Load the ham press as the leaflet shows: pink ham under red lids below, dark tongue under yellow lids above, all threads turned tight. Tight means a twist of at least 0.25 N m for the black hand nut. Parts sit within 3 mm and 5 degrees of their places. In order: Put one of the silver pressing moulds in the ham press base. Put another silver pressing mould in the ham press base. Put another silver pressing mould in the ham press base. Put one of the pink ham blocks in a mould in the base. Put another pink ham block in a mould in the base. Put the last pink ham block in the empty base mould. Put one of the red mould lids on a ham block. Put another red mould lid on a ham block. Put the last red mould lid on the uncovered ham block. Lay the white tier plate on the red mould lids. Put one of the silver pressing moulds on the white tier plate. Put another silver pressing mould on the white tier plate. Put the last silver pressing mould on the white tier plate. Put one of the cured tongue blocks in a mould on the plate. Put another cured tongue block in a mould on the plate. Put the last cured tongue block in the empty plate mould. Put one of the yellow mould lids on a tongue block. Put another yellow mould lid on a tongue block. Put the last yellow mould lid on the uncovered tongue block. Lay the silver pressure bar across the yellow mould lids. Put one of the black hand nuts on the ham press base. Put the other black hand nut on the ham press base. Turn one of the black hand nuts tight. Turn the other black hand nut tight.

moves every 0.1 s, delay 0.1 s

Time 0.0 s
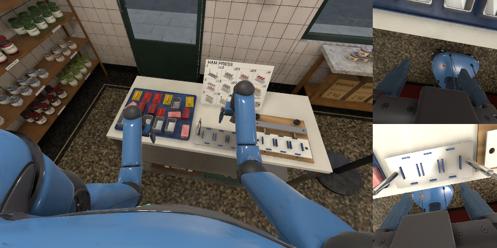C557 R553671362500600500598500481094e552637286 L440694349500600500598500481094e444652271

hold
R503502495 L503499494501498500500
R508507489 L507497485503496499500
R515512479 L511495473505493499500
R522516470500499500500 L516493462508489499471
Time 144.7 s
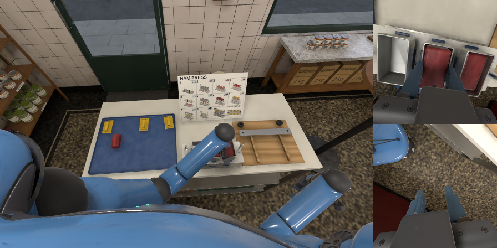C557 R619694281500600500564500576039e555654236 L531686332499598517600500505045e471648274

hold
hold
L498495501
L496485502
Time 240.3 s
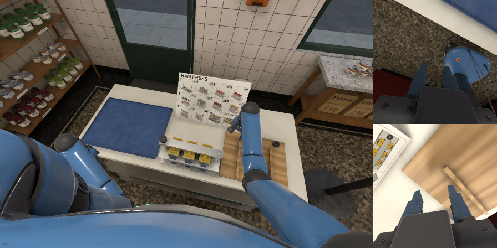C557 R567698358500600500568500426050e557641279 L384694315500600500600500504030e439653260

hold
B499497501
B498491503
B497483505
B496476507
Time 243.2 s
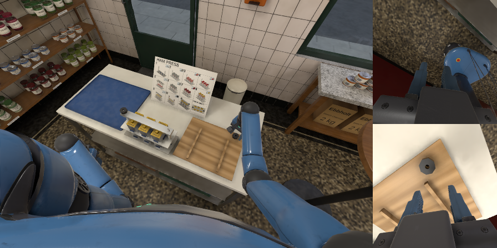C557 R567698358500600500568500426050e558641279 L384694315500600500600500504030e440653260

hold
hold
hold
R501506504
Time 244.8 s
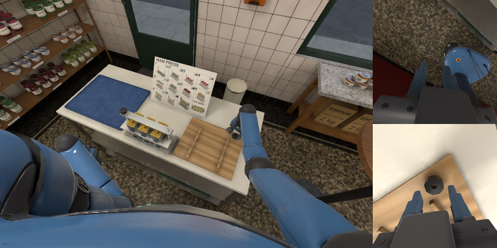C557 R570711365500600499568500427050e559635289 L384694315500600500600500504030e439653260

R503506503500499500500
R506512504500497500500
R504515503
R502514502
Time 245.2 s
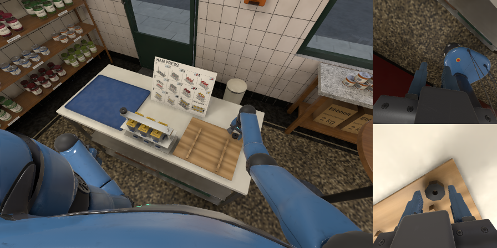C557 R571714367500600499570500429050e560633291 L384694315500600500600500504030e439653260

R500509500
hold
hold
R500499500501500500475
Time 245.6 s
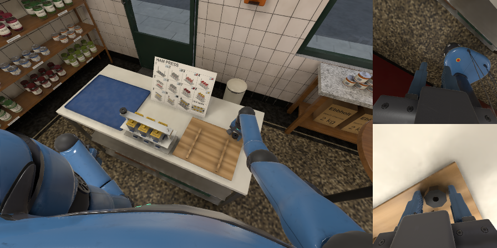C557 R571718367500600499570500429050e560630293 L384694315500600500600500504030e439653260

hold
R501500500500500500500
hold
R500500500
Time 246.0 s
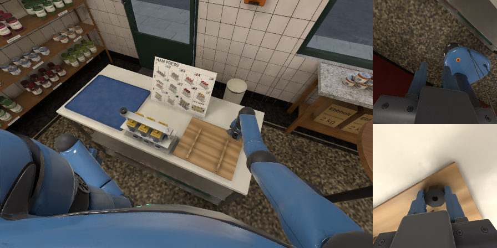C557 R572718367500600500570500429036e560631293 L384694315500600500600500504030e439653260

hold
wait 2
R499490499500499500500 L507497508
R497479497500497500500 L515494518
R492472493500492500500 L522491529
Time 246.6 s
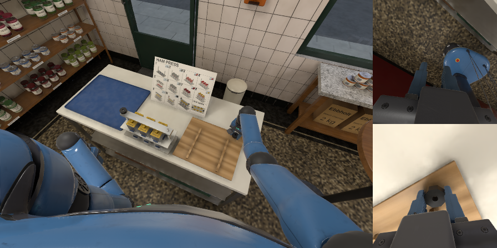C557 R571715367500600500571500430036e560632292 L386693318500600500600500504030e439653260

R485469487500487500500 L527488537501500501520
R480470483499483500500 L526484543503500501500
R478474482499482500500 L524482546505500501500
R476479481500482500500 L521480547505500502500
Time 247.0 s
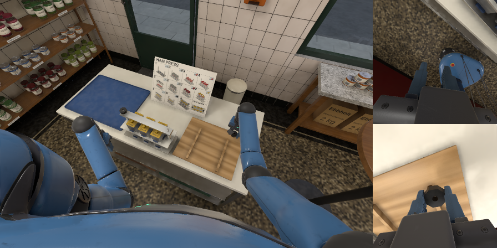C557 R564702361500600500584500446036e557639282 L397687335498600503600502504030e438652267

R474482480500481500500 L517478548505500502500
R472484480499481500500 L513475547506500501500
R470486480499482500500 L510472547506500500500
R469489479500482500500 L508473548504500500500
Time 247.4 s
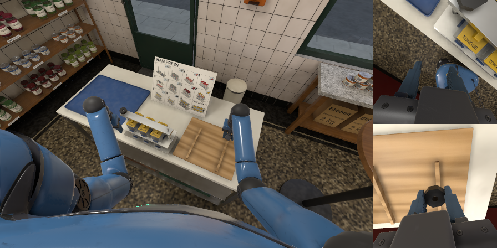C557 R552694352500600501596500472036e552644273 L405677356495599511600504504050e435649279

R468491478500481501500 L507477548
R466491479500482501500 L507486545497500498500
R465492480500482500500 L506495540493500497500
R465493481500482500500 L504500528493500497500
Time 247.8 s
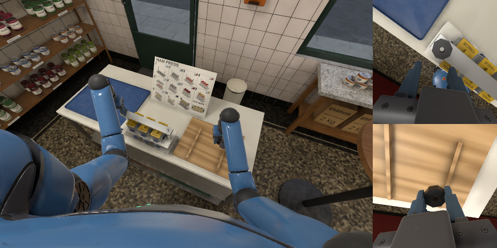C557 R538690343500600501600500500036e548648265 L408668377497600509600503504050e432641298

R464494482500482500500 L502503516494500498500
R464493483500482500500 L500503507496500499500
R464493484501482501500 L500501503
R464492486501482501500 L500500500500500500500
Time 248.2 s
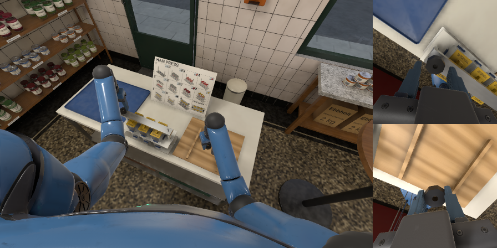C557 R522687335500600502596499528036e544649260 L409670384500600500600500504050e430633309

R464492489501482501500
R463492492501482501500 L500500500
R463491494501482500500
R464491496501482500500
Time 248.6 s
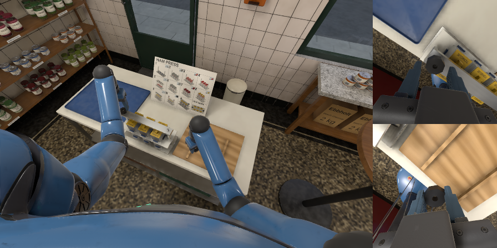C557 R505683331499600504584499554036e540649259 L409670384499600500600501504050e430633310

R465491498501482501500
R467489500501482501500
R468489502501482500500
R470489504501482500500
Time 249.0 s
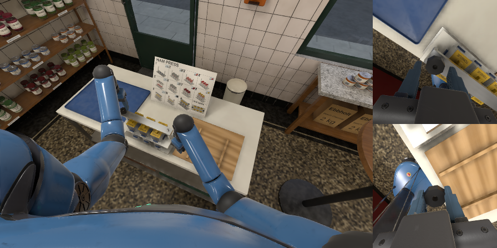C557 R490679330497600505566498575036e533647263 L409670384499600500600501504050e430633310

R472488506501482500500
R474488509500482500500
R476488511500482499500
R479488513500482499500
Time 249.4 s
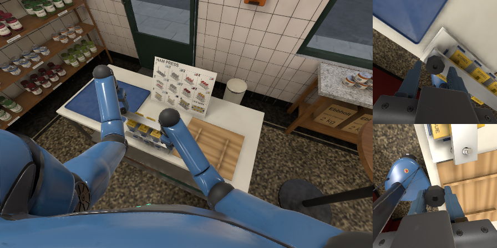C557 R479675333497600504545498589036e525642269 L409670384499600500600501504050e430633310

R483488516500483499500
R486488519499483499500
R488490523498482498500
R492494527498484498500
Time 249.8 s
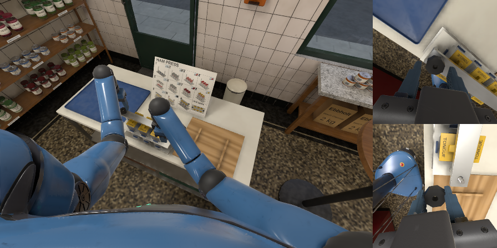C557 R471670340498600503519498598036e518635278 L409670384499600500600501504050e430633310

R495497529499487499500
R498501525500492500500
R499503518500497500500
R500502510500499500500
